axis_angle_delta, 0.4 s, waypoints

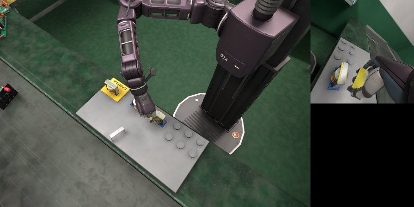R 454 -91 866, 1 0 -100, 22 98 0, 37, tips 13 5 105, 13 72 106, 5 38 53, -9 35 47, -18 35 43. Base. Camera 675 207 1617, -31 -37 -87, -76 65 0

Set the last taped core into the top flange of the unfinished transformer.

position: -1.1 -8.1 0.8; rotation: 0.00 0.02 1.00 23.2; gripper: 2.1; thumb: 0.1 2.5 -0.4; index: 0.1 -2.5 -0.4; middle: 0.0 0.0 0.0; ring: 0.0 0.0 0.0; little: 0.0 0.0 0.0
base: 0.0 0.0 0.0
